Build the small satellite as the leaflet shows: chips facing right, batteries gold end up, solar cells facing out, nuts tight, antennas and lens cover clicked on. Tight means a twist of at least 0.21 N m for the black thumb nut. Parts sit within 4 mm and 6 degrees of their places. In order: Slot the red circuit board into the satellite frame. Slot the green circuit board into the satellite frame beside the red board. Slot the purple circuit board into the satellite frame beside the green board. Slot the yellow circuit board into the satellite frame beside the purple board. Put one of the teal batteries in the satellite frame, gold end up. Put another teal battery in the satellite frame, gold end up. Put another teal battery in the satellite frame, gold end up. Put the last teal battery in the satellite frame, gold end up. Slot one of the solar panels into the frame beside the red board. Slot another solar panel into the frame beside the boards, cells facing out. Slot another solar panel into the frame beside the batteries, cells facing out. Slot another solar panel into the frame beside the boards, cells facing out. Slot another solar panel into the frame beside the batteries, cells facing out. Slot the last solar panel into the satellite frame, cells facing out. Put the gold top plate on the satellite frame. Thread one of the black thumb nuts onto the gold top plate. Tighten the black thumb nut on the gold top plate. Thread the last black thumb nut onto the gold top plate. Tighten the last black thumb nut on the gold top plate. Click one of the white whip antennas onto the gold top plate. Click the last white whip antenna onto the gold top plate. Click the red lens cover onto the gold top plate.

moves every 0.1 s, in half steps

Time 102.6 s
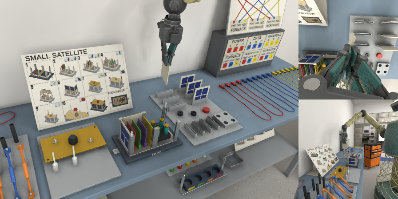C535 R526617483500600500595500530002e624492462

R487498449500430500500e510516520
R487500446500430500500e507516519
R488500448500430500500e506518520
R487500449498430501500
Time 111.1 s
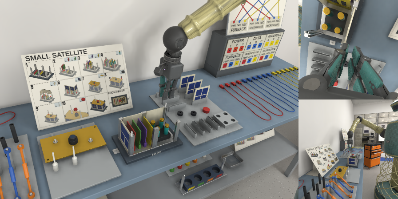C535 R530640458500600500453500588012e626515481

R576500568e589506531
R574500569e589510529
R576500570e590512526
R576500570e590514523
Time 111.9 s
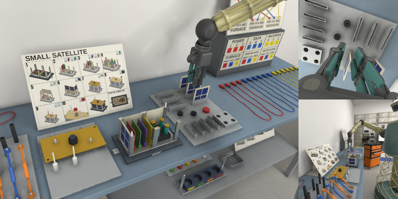C535 R561641487500600500453500588024e667522492

R570510565
R559520555
R539528539500500500500
R520526520
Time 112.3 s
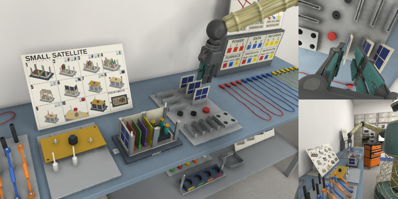C535 R576645501500600499453501588024e681528494

R509512506
hold
hold
hold
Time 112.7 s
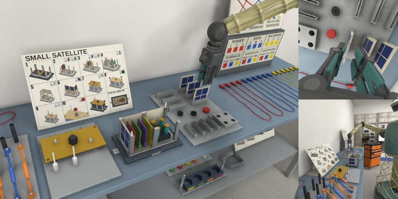C535 R577646502500600499453501588024e681528494

hold
R497518499e493508504
R498536497502500499500e484514508
R498540497
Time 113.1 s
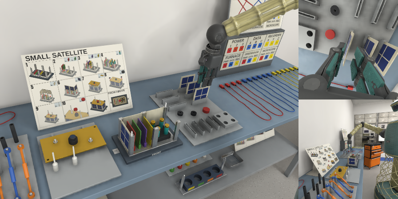C535 R577650502500600500453500588024e679530495

R498534497
R498518497
R499504498501500502500
hold
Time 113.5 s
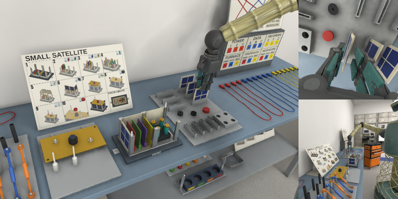C535 R577655501500600500453500588024e677531496

R501498497500502500476
hold
hold
hold
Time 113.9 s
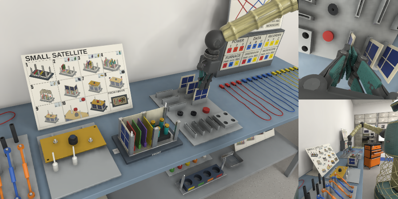C535 R577655501500600500454500589002e677531496

R500496500
R500480500
R499458498
R499442498e525486491
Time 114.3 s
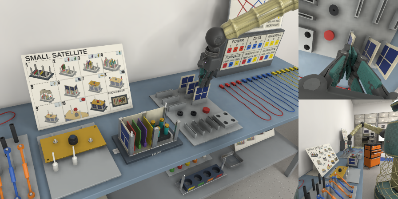C535 R577652501500600500454500589002e679529495

R501434497e529484489
R501420497e531478485
R499404498e530472481
R496398493e523468481
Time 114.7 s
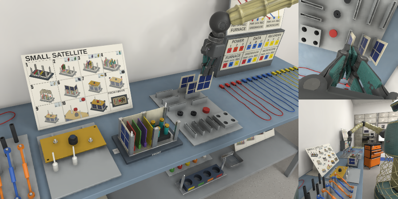C535 R577636501500600500454500589002e686525491

R488402484e510464479
R468424461e481460481
R450452437e454458484
R439478423e434458485
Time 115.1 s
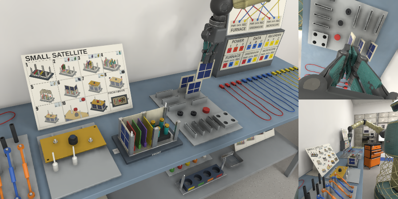C535 R572617495500600500454500589002e683516487

R434494419e425462486
R434498419e422468485
R436500418e424470484
R435500416e420472482
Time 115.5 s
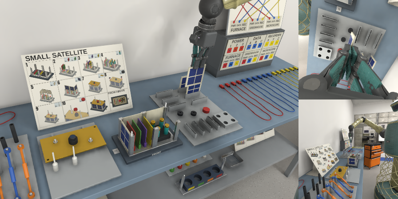C535 R556616476501600501454500589002e665508484

R435500416e421474479
R435500416e418478476
R436500418
R434500419
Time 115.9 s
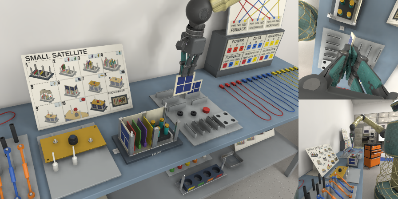C535 R542616457501600501454500589002e646502478

R433500417498498501500e419486469
R433500417e420492470
R436500418e421490465
R436500418e420490460
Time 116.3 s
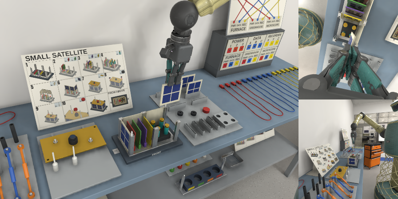C535 R528616439501600501453500588002e627499470

R436500418e422494459
R433500417e423498457
R435504420e424502456
R442520428
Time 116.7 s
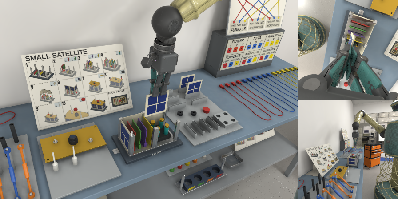C535 R513616422501600501453500588002e609498460

R453536440
R471546466
R490544488
R500526500
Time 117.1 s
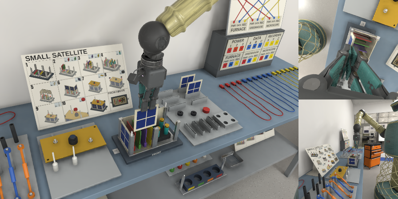C535 R506625413501600501453500588002e598501454

hold
hold
hold
R499508498e497508507
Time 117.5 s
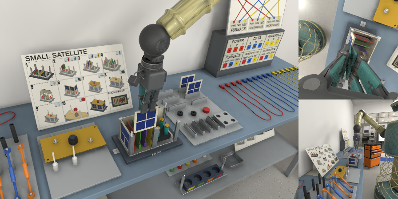C535 R507626413500600500453500588002e597501454

R499518498
R497520499
R497516499
R500508500
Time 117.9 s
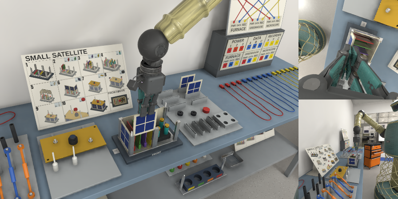C535 R506630413501600500453500588002e595503454

hold
hold
hold
R499522498
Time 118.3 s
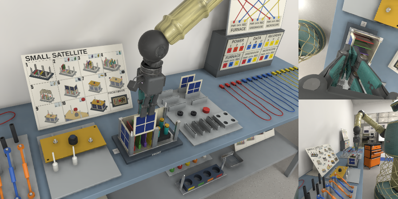C535 R506630413500600500453500588002e595503455

R499546498
R500562500
R500566500e472528501
R502562499501500502500e472530501
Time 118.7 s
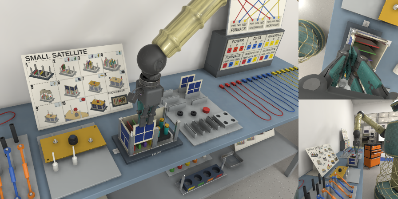C535 R506643413501600500453500588002e589509454

R500554500
R500540500
R500526500
R500512500
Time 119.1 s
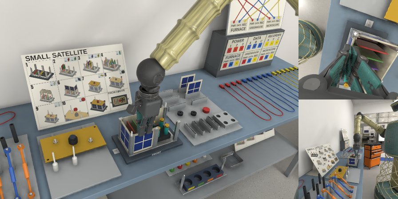C535 R506652413500600501453499588002e585513454

hold
hold
R500502500500500500510
R500502500500500500506
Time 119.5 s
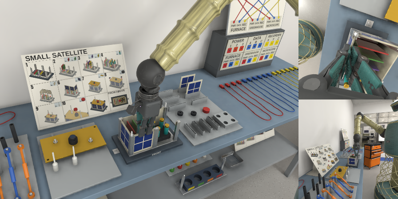C535 R506652413500600501453499588010e585513453

hold
hold
R501488502
R503460505
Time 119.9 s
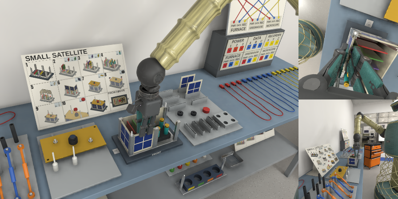C535 R506650413500600501453499588012e585512453

R515442524e547474522
R533446552e567478543
R547464577e575484552
R554486589e576494553
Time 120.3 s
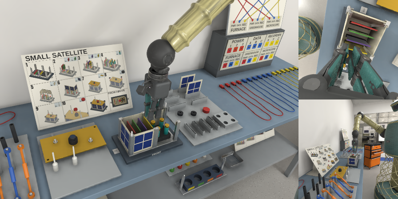C535 R513640424500600501453499588012e599507461

R555498591500500500512e574502553
R556500588e574504550
R557498589e574506545
R555500591e573508544
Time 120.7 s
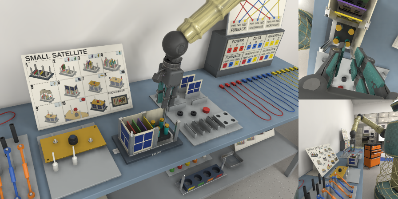C535 R527640446499600500453499588024e616508472

R555500591e573510541
R555500591e574512538
R554500589e575514536
R554500589e574516531
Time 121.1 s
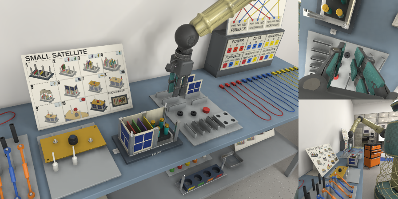C535 R538640464499600500453500588024e633511481

R555500591e575518528
R555498591e574518527
R557498589e573520525
R555500591e571522522
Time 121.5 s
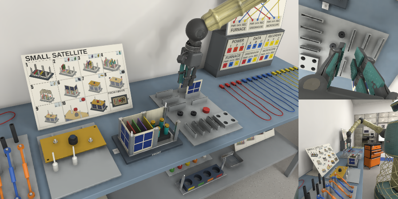C535 R552640486499600500453500588024e651515488

R554500589e567524519
R554500589e563524517
R554502584e556524514
R551510584e551528513
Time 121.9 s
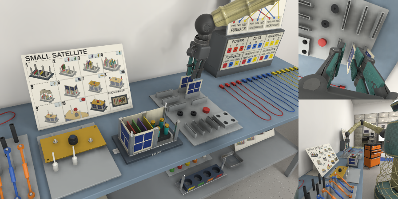C535 R564641506499600500453500588024e666521492

R542520570e536528512
R529528550e519524512
R514526526e503516508
R504512507e499506503
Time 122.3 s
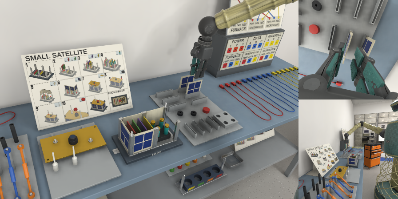C535 R570647515500600500453500588024e671527494

hold
R501496497
hold
R499512498
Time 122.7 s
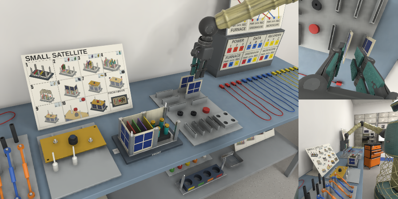C535 R570646515499600500453500588024e672527494

R500532496
R500542496499500498500
R500542496
R500530496
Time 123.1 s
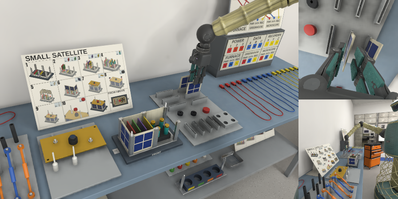C535 R570655514501600500453501588024e668529495

R501512497
hold
R499498498500500500476
hold
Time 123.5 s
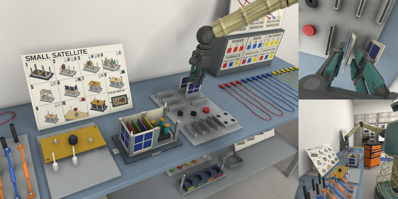C535 R570656514500600500453501588016e667530496

hold
hold
R502494499e506502501
R500478500e511496498
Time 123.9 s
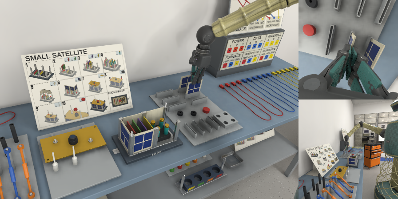C535 R570655514500600500453501588002e667530496

R499460498e517488494
R501446497e520480490
R501436497502500499500e521476489
R499418498e526472486
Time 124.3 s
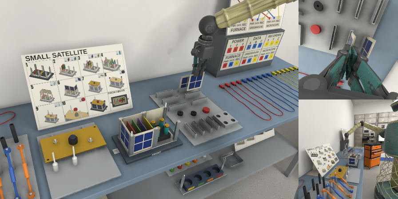C535 R570643514500600500453500588002e672526494

R499404498e529468482
R497398492e525466479
R492402484e518464479
R480422458e500462478
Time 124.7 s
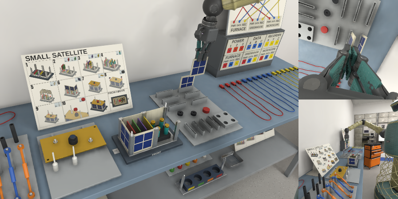C535 R569622512500600500453500588002e678519490

R467446433e482462479
R461472416e467464481
R457490406e457468485
R456500405e453472485
